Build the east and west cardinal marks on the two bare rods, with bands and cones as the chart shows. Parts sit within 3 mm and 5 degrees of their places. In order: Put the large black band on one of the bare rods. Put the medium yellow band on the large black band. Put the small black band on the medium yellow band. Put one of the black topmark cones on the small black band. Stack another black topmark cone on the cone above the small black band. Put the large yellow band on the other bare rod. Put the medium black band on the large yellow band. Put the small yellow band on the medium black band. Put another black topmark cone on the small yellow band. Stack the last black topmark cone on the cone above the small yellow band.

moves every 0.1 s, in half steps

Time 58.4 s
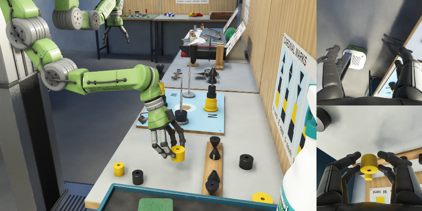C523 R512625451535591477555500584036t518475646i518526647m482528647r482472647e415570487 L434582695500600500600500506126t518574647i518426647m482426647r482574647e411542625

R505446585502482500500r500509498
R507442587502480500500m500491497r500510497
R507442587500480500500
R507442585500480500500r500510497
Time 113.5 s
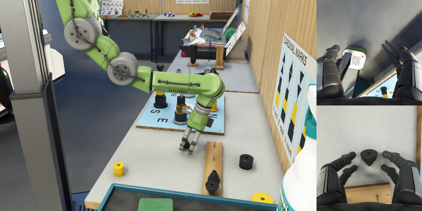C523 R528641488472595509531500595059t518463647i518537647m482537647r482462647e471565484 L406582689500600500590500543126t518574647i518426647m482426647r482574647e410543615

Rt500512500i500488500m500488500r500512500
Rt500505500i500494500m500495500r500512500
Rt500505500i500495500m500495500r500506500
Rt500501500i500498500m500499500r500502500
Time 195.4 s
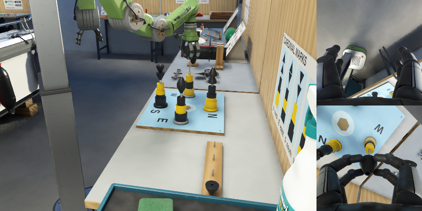C523 R541592616502600498461503592020t519481630i518516630m482515630r482482631e494544557 L392582701500600500581500559126t518574647i518426647m482426647r482574647e409543629

R498544498
R498552498
R498554498t499511493i500478487m500481489r500525482
R498550498t499512492i500477485m500480487r500526481
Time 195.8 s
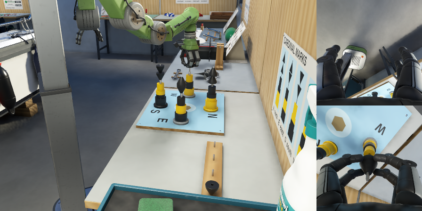C523 R541603616502600497461503592020t519481629i518516631m482515630r482482631e494547556 L392582701500600500581500559126t518574647i518426647m482426647r482574647e409543629

R498540498i500476485m500479487r500527481
R498528498
R498514498
hold
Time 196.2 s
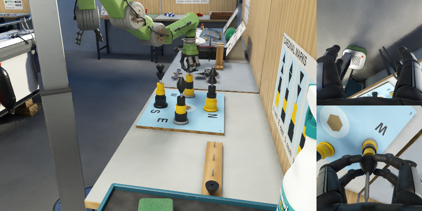C523 R541608616502600498461503592020t518480629i518516631m482516630r482482631e493548556 L392582701500600500581500559126t518574647i518426647m482426647r482574647e409543629

hold
hold
Rt500509496i500478489m500481491r500524488
Rt500502506i500493505m500495506r500512502
Rt500475519i500523519m500525519r500481518
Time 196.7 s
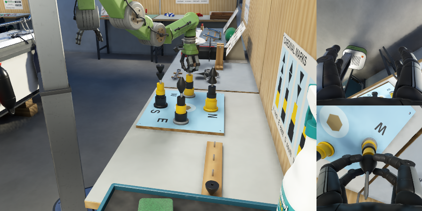C523 R541608617502600498461502592020t518480633i518515635m482514635r482482635e493548556 L391582701500600500581500559126t518574647i518426647m482426647r482574647e409543629

Rt500455517i500550516m500552516r500453515
Rt500452508i500554507m500556507r500446508
Rt500470500i500536498r500465499
Ri500517497r500483497
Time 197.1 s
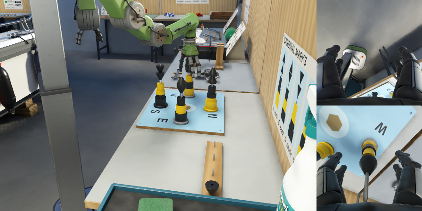C523 R541609617502600498461503592126t518428647i518570648m482571647r482431648e493549556 L392582701500600500581500559126t518574647i518426647m482426647r482574647e409543629

Rt500496499
Rt500497499
R498486496t500509500i500494500m500494500r500506500
R498464496500502500500t500513500i500488500m500489500r500512500
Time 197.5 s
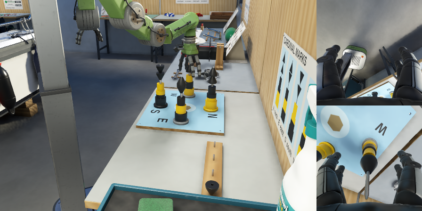C523 R540607616502600498461503592123t518431647i518570647m482569647r482431647e493549555 L392582701500600500581500559126t518574647i518426647m482426647r482574647e409543629

R493438491m500488500
R482418482500502496500t500507499i500490499m500489499r500510499
R468416462503502494500t500505500i500490500m500489500r500510500
R456424441503502494500t500505500i500489500m500488500r500511500
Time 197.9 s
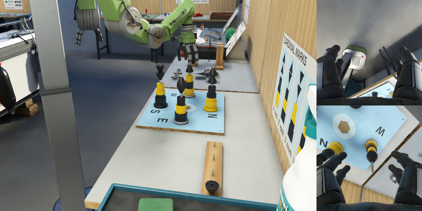C523 R536590611506600500463502593098t518442647i518556647m482554647r482444647e490550552 L392582701500600500581500559126t518574647i518426647m482426647r482574647e409543629

R456444421503502494500t500506500i500488500m500488500r500511500
R466464408501504492500t500507500i500489500m500488500r500511500
R485480398501506494500t500507500i500489500m500495500r500511500
R503490394501508494500t500508500i500495500m500495500r500504500
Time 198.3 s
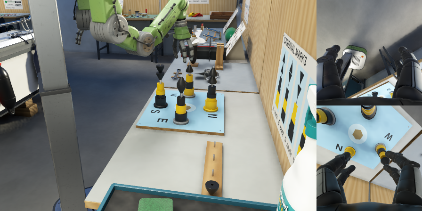C523 R531583591512599503466501594076t518451647i518543647m482543647r482458647e481555538 L391582701500600500581500559126t518574647i518426647m482426647r482574647e409543629

R520500391501510494500t500508500i500495500m500496500r500504500
R528506392498512496500t500509500r500503500
R533510395498516496500t500504500i500488499m500489499r500512499
R535512397501516494500t500501500i500499500m500499500r500502500
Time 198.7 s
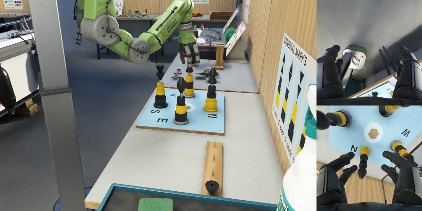C523 R537584569516599503475501597060t518459647i518535646m482536646r482464647e477559524 L392582701500600500581500559126t518574647i518426647m482426647r482574647e409543629

R535514397501516494500t500505499i500495499m500495499r500505499
R533516395499518494500t500502500i500504500m500504501r500496500
R529518395499520494500m500503500
R525520394499522494500
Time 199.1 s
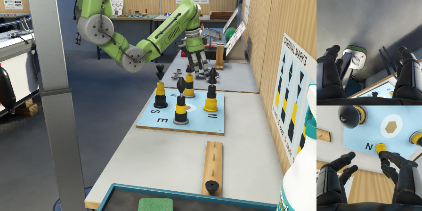C523 R544588547521598502488501599061t518461647i518538646m482538647r482462647e473564515 L392582701500600500581500559126t518574647i518426647m482426647r482574647e409543629

R519522395499522494500
R513522395499522494500
R505524394499524494500
R497526393499526494500
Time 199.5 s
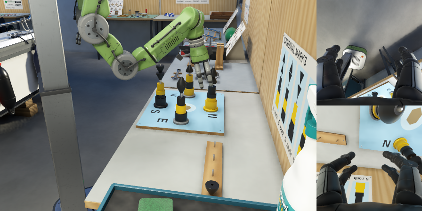C523 R547593525525597498506501600061t518461647i518538646m482539646r482461647e468569509 L392582701500600500581500559126t518574647i518426647m482426647r482574647e409543630

R491528394499526494500
R485528396499526494500
R481528395497526494500
R481528397497528494500
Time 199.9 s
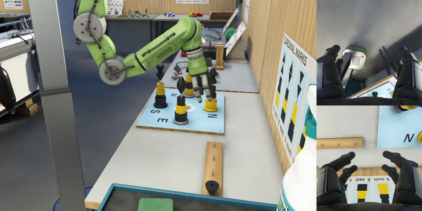C523 R544599503528596492525500597062t518461647i518538646m482539646r482461647e459572506 L392582701500600500581500559126t518574647i518426647m482426647r482574647e409543630

R479530397497528494500
R479530399497528494500
R479528397497528494500
R481528397495526493500
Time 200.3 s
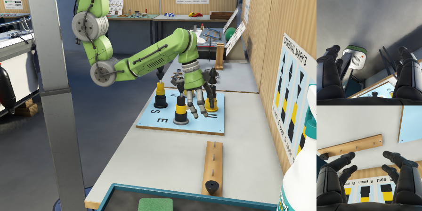C523 R540605481530594486544500590062t518461647i518538646m482539646r482461647e452574506 L392582701500600500581500559126t518574647i518426647m482426647r482574647e409543630

R485530398494526495500
R489530396496528496500
R491528394494528495500
R491528396494528495500
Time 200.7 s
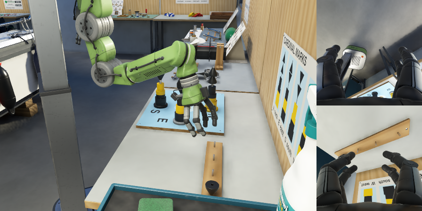C523 R538611459530593477560500580062t518461647i518538646m482539646r482461647e453575507 L392582701500600500581500559126t518574647i518426647m482426647r482574647e409543630

R491528396494526495500
R491528396494526495500
R491528398496526498500
R490526400496526498500
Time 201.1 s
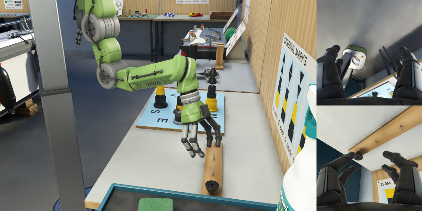C523 R536617437527591470574500567062t518461647i518538646m482539646r482461647e459576503 L392582701500600500581500559126t518574647i518426647m482426647r482574647e409543630

R493524415496524498500
R493518435496518500500
R494510459498510500500
hold
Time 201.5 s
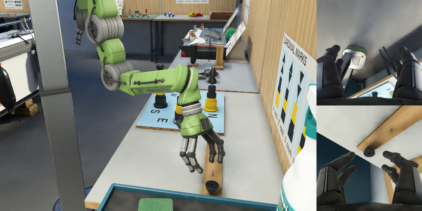C523 R535620425525591466581500558062t518461647i518538646m482539646r482461647e464575498 L392582700500600500581500559126t518574647i518426647m482426647r482574647e409543630

R500500496
R500500500
hold
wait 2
R500500500
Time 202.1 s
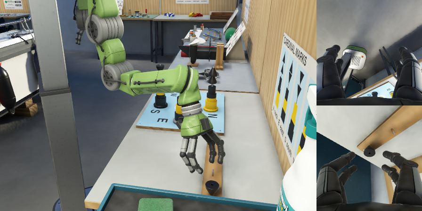C523 R535620425524591466581500558062t518461647i518538646m482539646r482461647e464575498 L392582701500600500581500559126t518574647i518426647m482426647r482574647e409543629

R500500502
hold
hold
hold
R505518490t500502500i500497500m500497500r500503500
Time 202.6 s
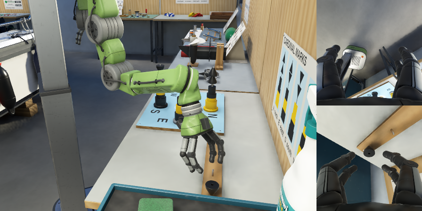C523 R535620425524591466581500558062t518461647i518538646m482539646r482461647e464575498 L392582701500600500581500559126t518574647i518426647m482426647r482574647e409543629

R510538483t500507499i500490499m500490499r500510499
R508554485t500502500i500497500m500497500r500503500
R505560492i500502500m500501500r500499500
R500552498m500504501
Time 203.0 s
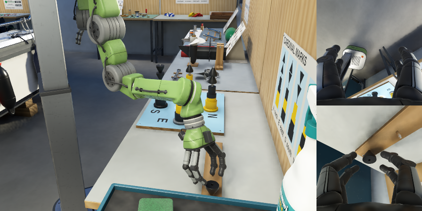C523 R536629423524591466581500558052t518465647i518533646m482533646r482467646e465576496 L392582701500600500581500559126t518574647i518426647m482426647r482574647e409543630

R498538500r500497500
R498518500t500499500
R500504500
R500500500
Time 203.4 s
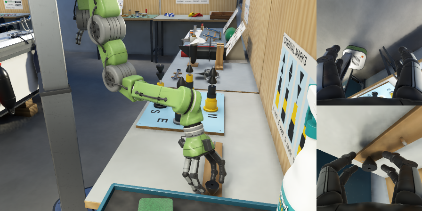C523 R536636423524591466581500558058t518463647i518537646m482537647r482463646e465576497 L392582701500600500581500559126t518574647i518426647m482426647r482574647e409543629

hold
Rt500503500i500497500m500497500r500503500
Rt500509500i500492500m500491500r500508500
Rt500512500i500488500m500488500r500512500
Rt500512500i500488500m500488500r500512500
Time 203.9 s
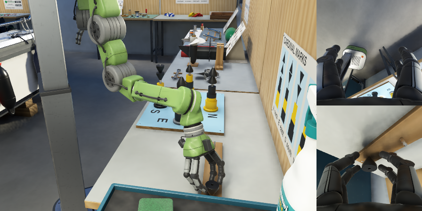C523 R536636423524591466581500558040t518473647i518528646m482528647r482472646e465576497 L392582701500600500581500559126t518574647i518426647m482426647r482574647e409543629

Rt500504499i500495499m500494499r500506499
Rt500512496i500483495m500482494r500517495
Rt500519492i500472489m500469487r500530488
Rt500520491i500471487m500466484r500533485
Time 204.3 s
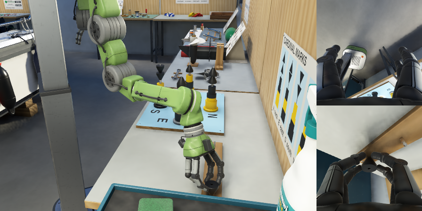C523 R537636423524591466581500558000t518490641i518506640m482524646r482475646e465576497 L392582701500600500581500559126t518574647i518426647m482426647r482574647e409543629

R498496500t500509496i500486494m500470487r500529488
R498482500t500486506i500518508m500497501r500503501
R498466500i500519508
R500452502r500504501
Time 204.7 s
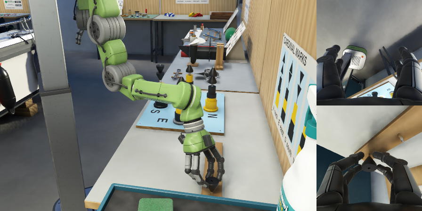C523 R536631423525591466581500558022t518480646i518518645m482526648r482474647e465576497 L392582700500600500581500559126t518574647i518426647m482426647r482574647e409543629

R500448504500498500500i500507502m500494499r500506500
R501456514500492500500
R504466523500490500500m500493499r500507499
R502482518m500492498r500508498
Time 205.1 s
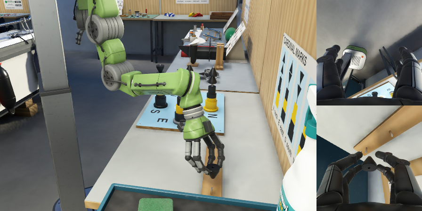C523 R537622426526590467578500562028t518478646i518521646m482526648r482475648e464575498 L392582701500600500581500559126t518574647i518426647m482426647r482574647e409543629

R501494506500498500500m500491498
Rr500509497
Rm500490497r500509497
R500498504500498500500r500510497
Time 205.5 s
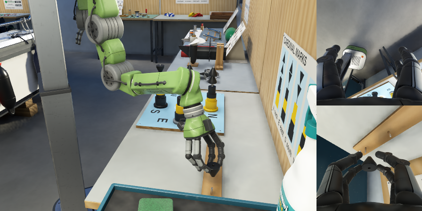C523 R537622427527591467578500563028t518478646i518522646m482525648r482475647e464575498 L392582701500600500581500559126t518574647i518426647m482426647r482574647e409543629

R503484530500492500500m500489497r500510497
R508470561500484500500m500489496
R511464584500480500500m500488496r500511496
R514464596502478500500m500487496r500512496
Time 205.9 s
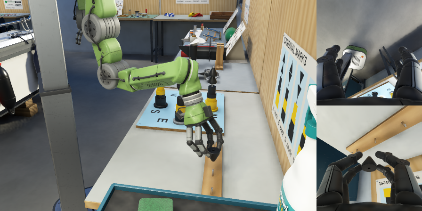C523 R539616441530590470570500571028t518478646i518522646m482525647r482475647e460576503 L392582701500600500581500559126t518574647i518426647m482426647r482574647e409543629

R515464602502476500500
R515466602502476500500m500487496r500513496
R515466600500476500500m500486496r500514496
R515464602502476500500
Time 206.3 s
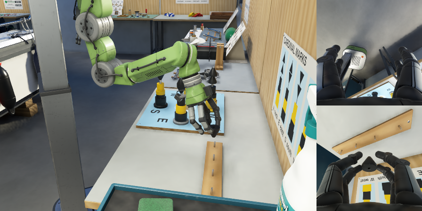C523 R542608463535590475557501582028t518478646i518522646m482525647r482475647e454575507 L392582701500600500581500559126t518574647i518426647m482426647r482574647e409543629

R515464602502478500500m500485496r500514496
R515464602502478500500r500515496
R513464602502476500500m500484495
R513460602502474498500r500516495
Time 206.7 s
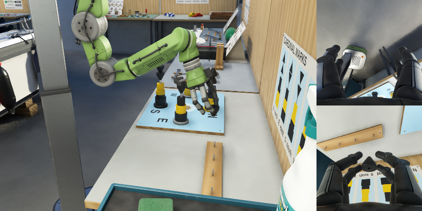C523 R545600486538591481542501591028t518478646i518522646m482525647r482475647e451574506 L392582701500600500581500559126t518574647i518426647m482426647r482574647e409543629

R509462602502474500500m500483495
R507462601502476500500r500517495
R505464601502476500500m500482494
R501464601502474500500r500518495
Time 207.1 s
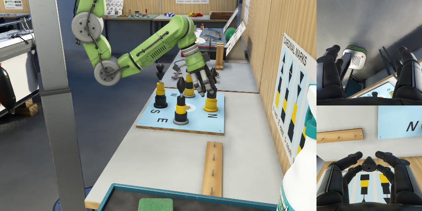C523 R546592508541590488525501597028t518478646i518522646m482525647r482475647e454573505 L392582701500600500581500559126t518574647i518426647m482426647r482574647e409543629

R497464602502472500500m500481494
R493466604504474500500r500519495
R489468603502474500500m500480494
R487470603502472500500r500520494
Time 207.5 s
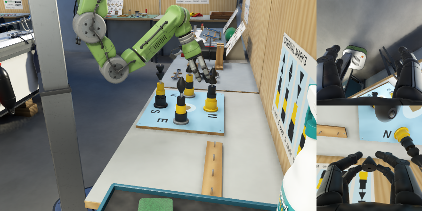C523 R545585531542590496506501600028t518478646i518522646m482524647r482475647e459571507 L392582701500600500581500559126t518574647i518426647m482426647r482574647e409543629

R485472605502472500500
R485474605502472500500m500479493
R485476605502472500500r500521493
R485478605502472500500m500478493
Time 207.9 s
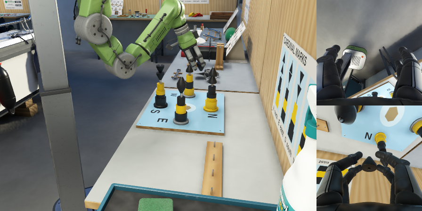C523 R541580554542591505486501599028t518478646i518522646m482524647r482475647e465569512 L392582701500600500581500559126t518574647i518426647m482426647r482574647e409543629

R485482605502472502500r500522493
R487484605502472500500
R489488607502472500500m500477492r500523492
R491490608502472500500
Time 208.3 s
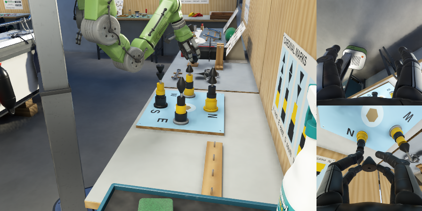C523 R538577578540591513466501594028t518478646i518522646m482524647r482476647e471566522 L392582701500600500581500559126t518574647i518426647m482426647r482574647e409543629

R493494606502472500500
R495496606502472500500m500476492r500524492
R497500606504472500500
R497502604504472500500m500475491r500525491
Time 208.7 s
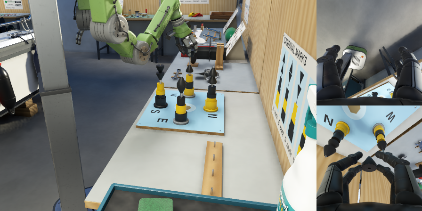C523 R537577599536591520450501587028t518478646i518522646m482524647r482476647e477563534 L392582701500600500581500559126t518574647i518426647m482426647r482574647e409543629

R497504586502476500500
R499504562502482498500
R501502530m500474491r500526491
R499498508
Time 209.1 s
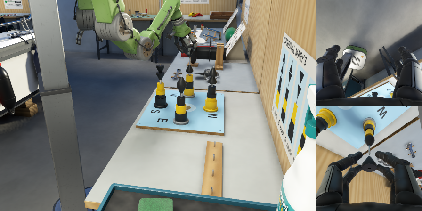C523 R537579613534591525439501579028t518478646i518522646m482524647r482476647e479560541 L392582701500600500581500559126t518574647i518426647m482426647r482574647e409543629

R498496498502498500500m500473490r500526490
hold
Rr500527490
Rm500472489
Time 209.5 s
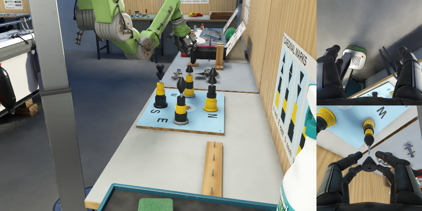C523 R537578613533591526439500579028t518478646i518522646m482524647r482476647e480560541 L392582701500600500581500559126t518574647i518426647m482426647r482574647e409543629

Rr500527489
hold
Rm500471489r500528489
hold
Rm500470488
Rr500528488
Rr500529488
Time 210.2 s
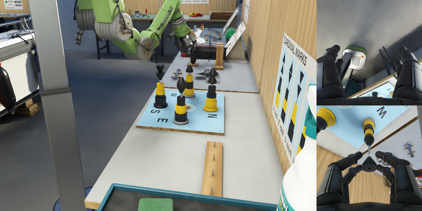C523 R537578613533591526439500579028t518478646i518522646m482524647r482476647e480560541 L392582701500600500581500559126t518574647i518426647m482426647r482574647e409543629

R500500498498500502500m500469487
R500502498493500505500
R500506498493500505500
R500514498498500504500
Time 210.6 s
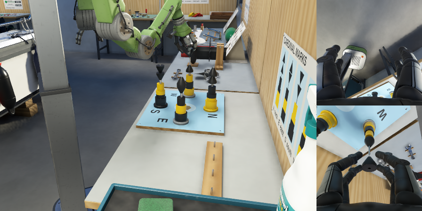C523 R537579613531592523439501579028t518478646i518522646m482524647r482476647e481559543 L392582701500600500581500559126t518574647i518426647m482426647r482574647e409543629

R500520498m500468486r500530487
R498524498
R498530496m500467486
R498538498r500531487
